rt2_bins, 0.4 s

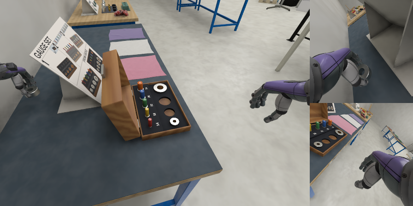R 456 -324 964, 0 0 -100, 99 17 0, 41, tips 15 19 125, 21 75 125, 4 74 126, -12 75 122. L 629 527 902, 0 0 -100, -95 -30 0, 46, tips 15 -17 124, 21 -77 125, 3 -77 125, -12 -70 122. Base. Head 0 46. Camera 175 0 1288, 70 0 -72, 0 -100 0

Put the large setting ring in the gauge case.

0 128 128 128 128 128 128 147 128 128 128 128 128 128 128 128 128 128 128 128 128 128 128 128 128 128 173 128 128 128 128 128 128 128 128 128 128 128 128 128 125 129 128 128
